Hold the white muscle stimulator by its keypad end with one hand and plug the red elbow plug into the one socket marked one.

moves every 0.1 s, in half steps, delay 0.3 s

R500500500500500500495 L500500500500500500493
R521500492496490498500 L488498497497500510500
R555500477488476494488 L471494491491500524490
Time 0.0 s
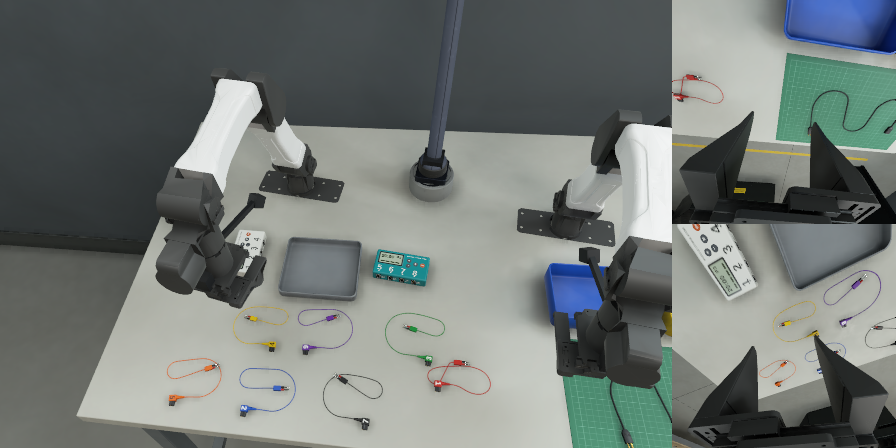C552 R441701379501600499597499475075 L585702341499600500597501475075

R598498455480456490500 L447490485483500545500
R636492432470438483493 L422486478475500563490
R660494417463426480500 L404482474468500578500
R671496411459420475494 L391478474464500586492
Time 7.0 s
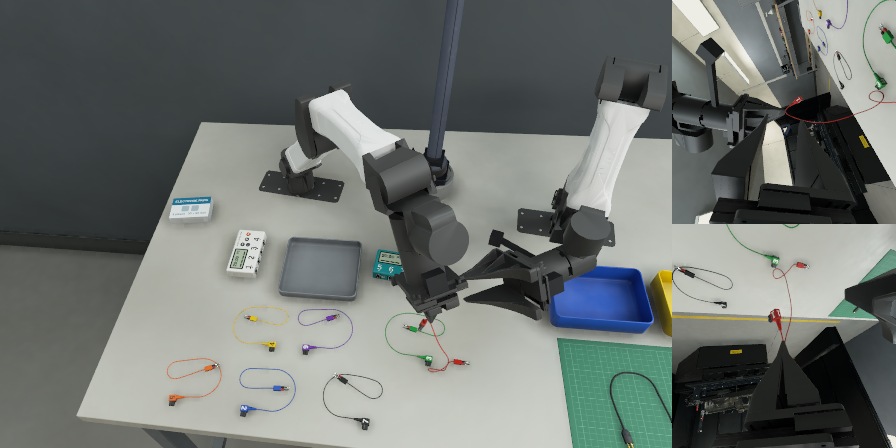C552 R523686344522583449592500539000 L538691361407501463522582448040

hold
hold
hold
hold
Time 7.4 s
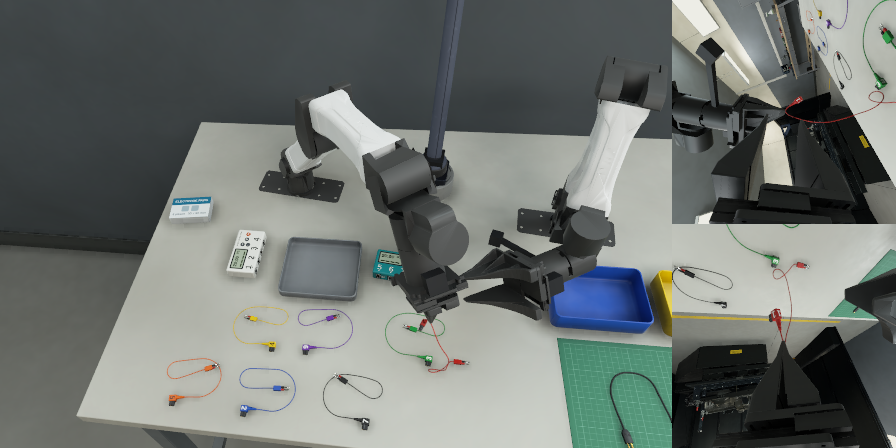C552 R523686344522583449592500539000 L538691361407501463522582448040

hold
hold
hold
hold
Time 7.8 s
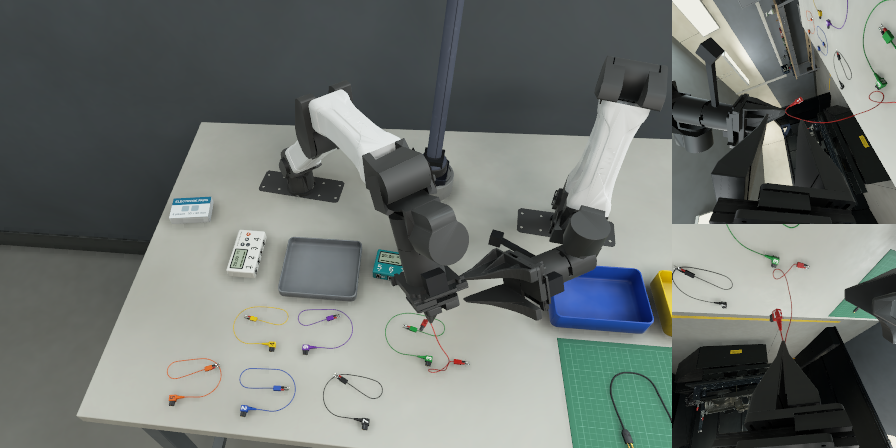C552 R523686344522583449592500539000 L538691361407501463522582448040

hold
hold
hold
hold
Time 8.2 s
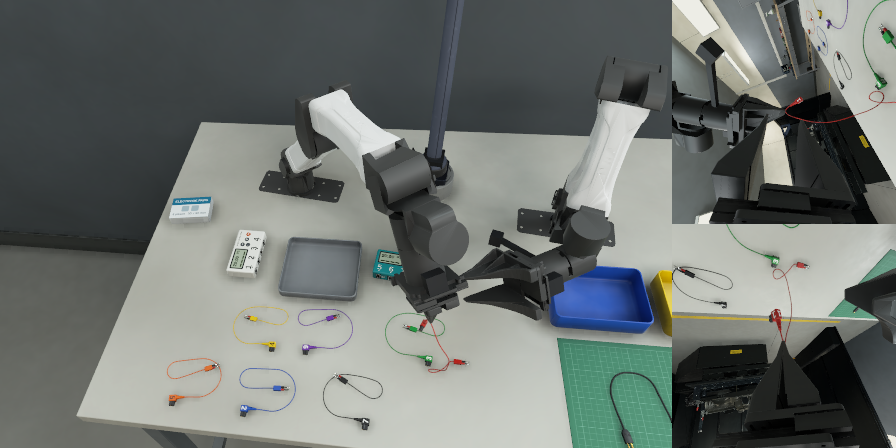C552 R523686344522583449592500539000 L538691361407501463522582448040

hold
hold
hold
hold
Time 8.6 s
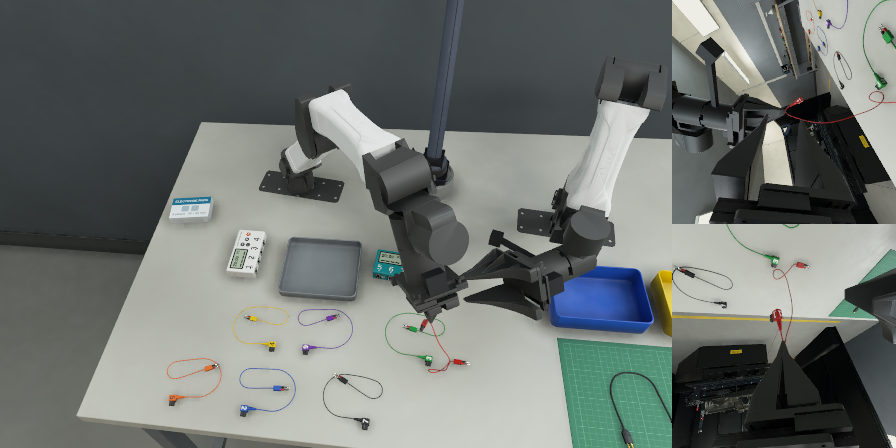C552 R523686344522583449592500539000 L538691361407501463522582448040

hold
hold
hold
hold
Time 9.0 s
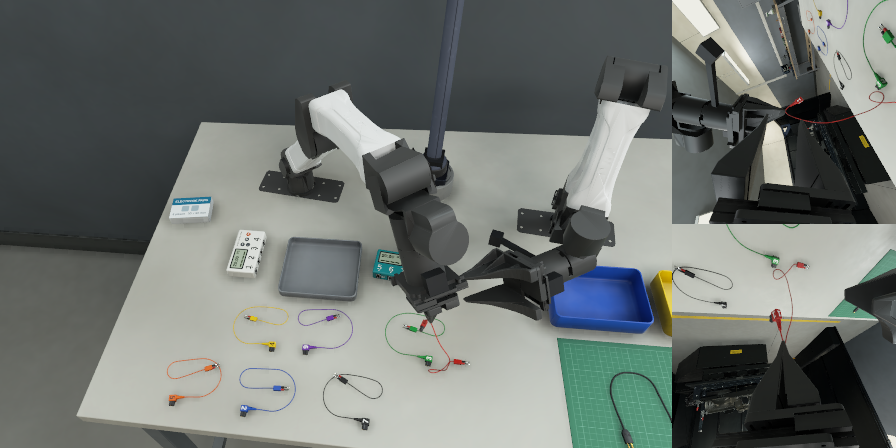C552 R523686344522583449592500539000 L538691361407501463522582448040

hold
hold
hold
hold
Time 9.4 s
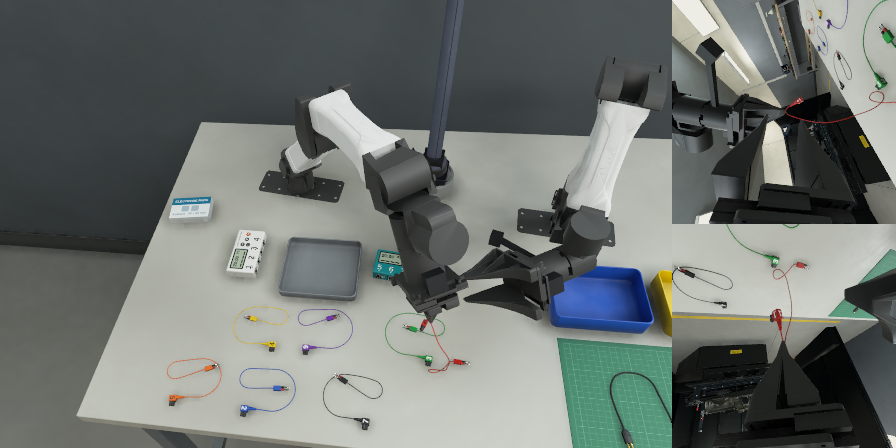C552 R523686344522583449592500539000 L538691361407501463522582448040

hold
hold
hold
hold
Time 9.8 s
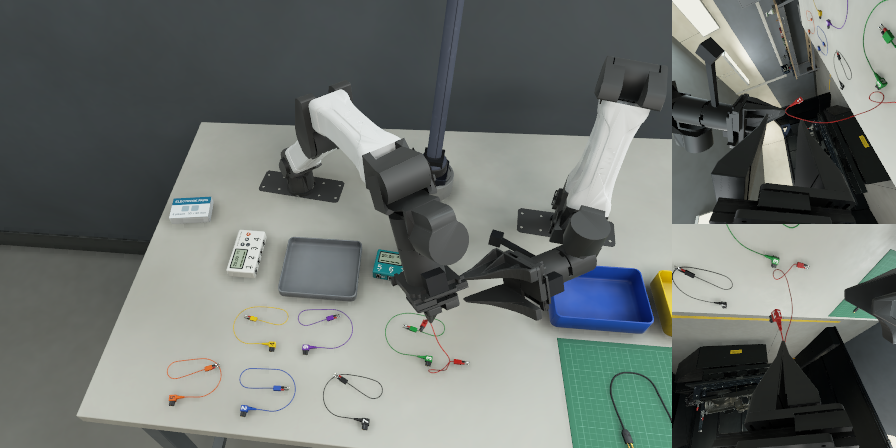C552 R523686344522583449592500539000 L538691361407501463522582448040

hold
hold
hold
hold
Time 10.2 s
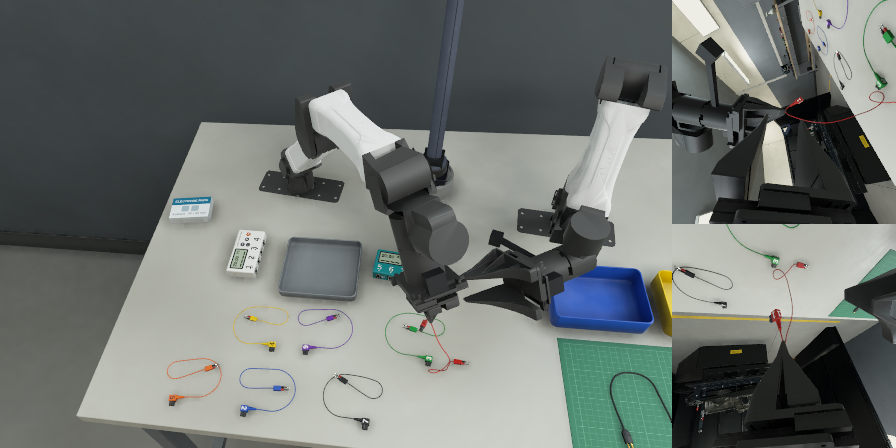C552 R523686344522583449592500539000 L538691361407501463522582448040

hold
hold
hold
hold
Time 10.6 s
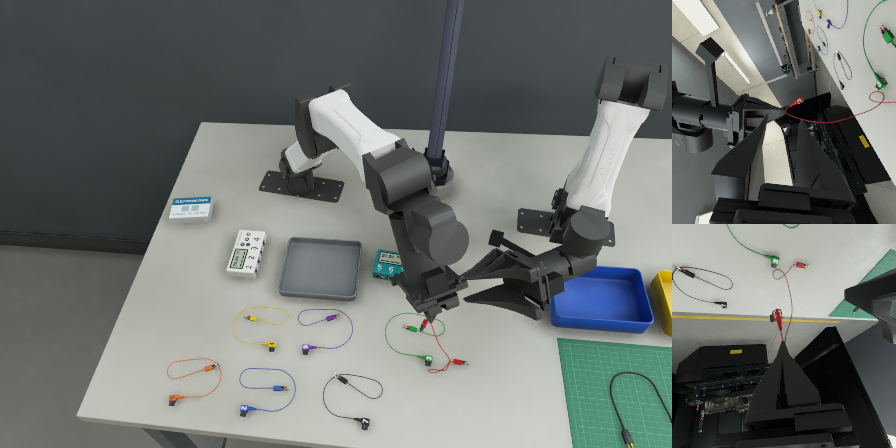C552 R523686344522583449592500539000 L538691361407501463522582448040

hold
R488504521508506504500 L489500506490492490500
R481512539518510507500 L481508514481482477500
R471520559527514510500 L471520524469472461500
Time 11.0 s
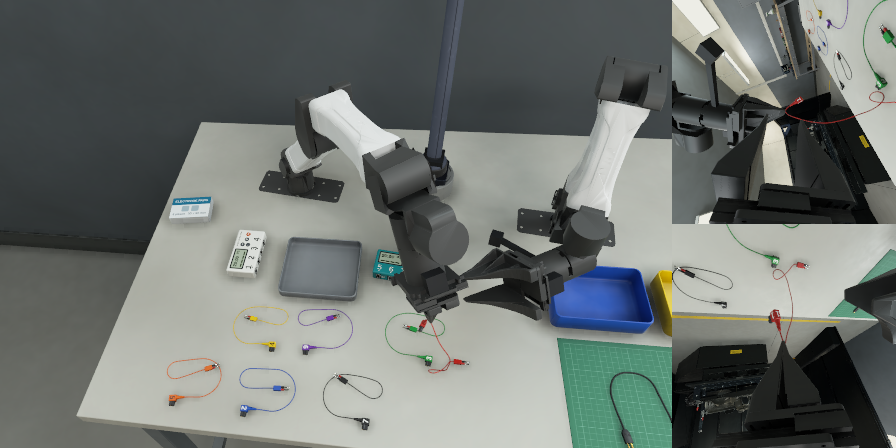C552 R523686344522583449592500539000 L538691361407501463522582448040

R465526573534518512500 L468542524464458447500
R463526575535518514500 L471562519461448434500
R467520569532516513500 L478570511459438428500
R474512552 L488572501457434425500
